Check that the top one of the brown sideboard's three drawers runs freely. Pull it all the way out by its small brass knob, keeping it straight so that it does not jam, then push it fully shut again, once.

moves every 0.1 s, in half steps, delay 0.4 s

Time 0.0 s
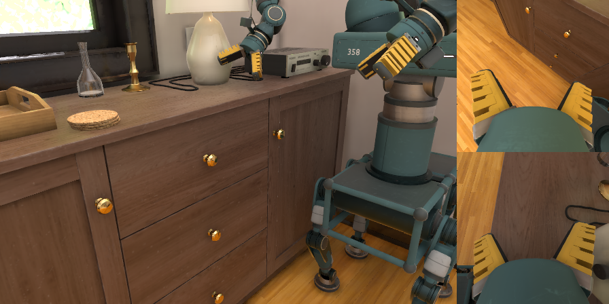C521 R504534503441567454423472557087e525427564 L560524403426567502516515598087e642421388

hold
L494506504500502500500
L482514511500504500496
L467524522500508500500
L453534528498512500493
L442546539498514500500
L428554547498518502491
L422558552498520502500
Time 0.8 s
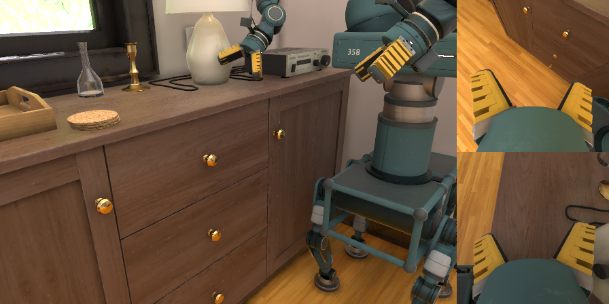C521 R504534503441567454423472557087e525427564 L559525404426567503517515597087e641423387

L418560554498520500495e415566514
L418560554498520500500e417566520
L418558554498520500496e427568521
L418560552498520500500e433576523
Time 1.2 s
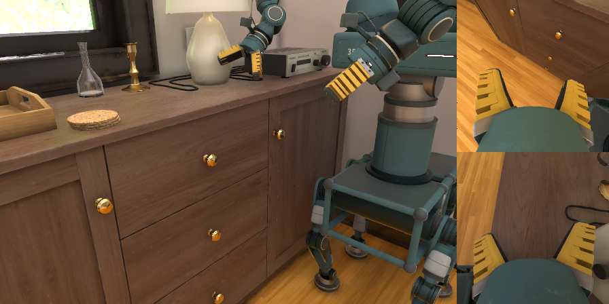C521 R504534503441567454423472557087e525427564 L545535412426567511529517594077e628433386

L420560550498520500496e437580527
L420560552498520502500e443586529
L418560554498520502495
L420564554498520502500
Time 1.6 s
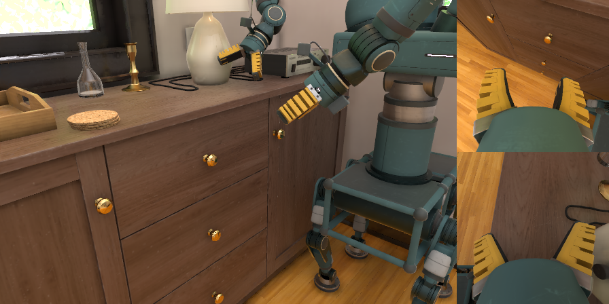C521 R504534503441567454423472557087e525427564 L529546422428567520541518590070e611447390

L418564554498522502496
L424562549498520500500
L434556541498516500497
L447546532500514502500
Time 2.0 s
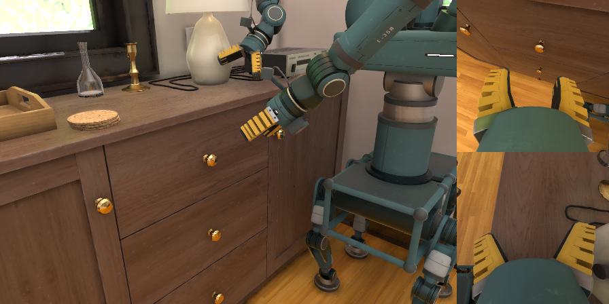C521 R504534503441567454423472557087e524427564 L511561435432567530554519582063e599465396

L457538526500512502500
L469530517498508500500
L481520513498504500500
L490510506
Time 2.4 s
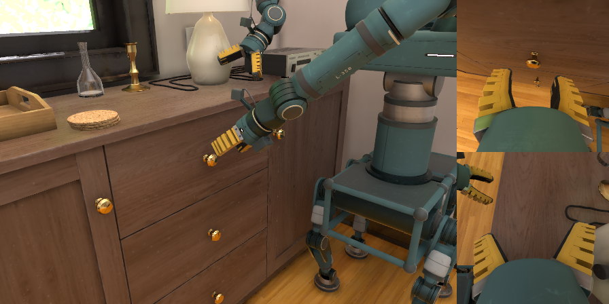C521 R504534503441567454423472557087e524427564 L496573445436567538565520573059e592487405

hold
hold
L498502500500500500491
L490510504
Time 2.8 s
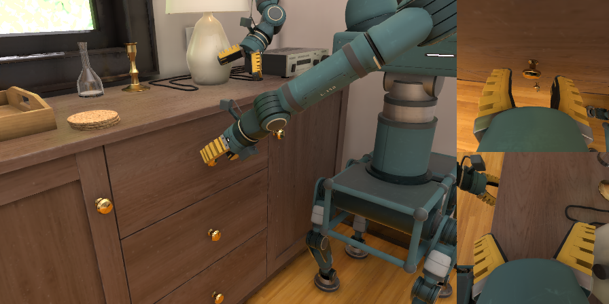C521 R504534503441567454423472557087e524427564 L490579448438567541569521569059e590499414

L482518511500500500487
L479524513
L479524513500500500497
L484518509
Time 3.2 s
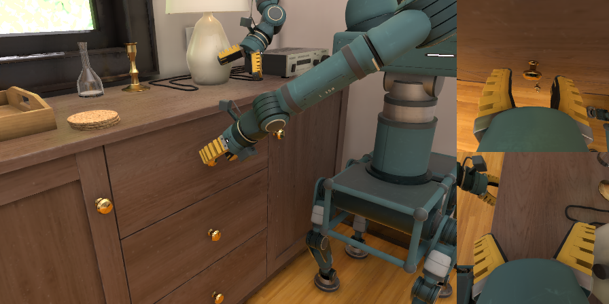C521 R504534503441567454423472557087e524427564 L490579448438567541569521569059e590500415

L488512507
hold
hold
L500500500
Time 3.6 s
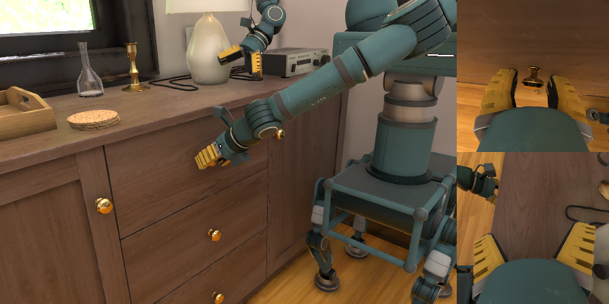C521 R504534502441567454423472557087e524427564 L485584451438567541569521569047e588506422

L500500500500500500460
L500500500500500500460
L500500500500500500460
hold
